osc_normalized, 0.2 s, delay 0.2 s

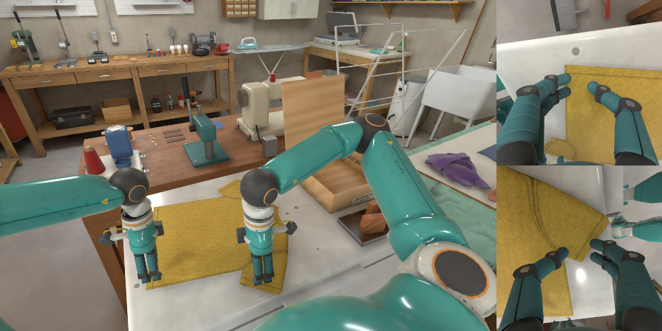R 344 -48 895, 1 -1 -100, -98 19 -1, 32, tips 0 -25 145, 12 24 147, -12 24 147. L 449 175 894, -1 0 -100, 99 -17 -1, 24, tips 0 21 146, 12 -20 147, -12 -20 147. Base. Camera -8 133 1424, 77 -35 -53, -41 -91 0

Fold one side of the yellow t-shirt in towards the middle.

[-0.003, -0.008, -0.045, 0.000, 0.000, 0.000, 0.50, 0.000, 0.000, 0.000, 0.000, 0.000, 0.000, 0.000, 0.000, 0.000, -0.004, -0.008, -0.039, 0.000, 0.000, 0.000, 0.61, 0.000, 0.000, 0.000, 0.000, 0.000, 0.000, 0.000, 0.000, 0.000, 0.000, 0.000, 0.000]
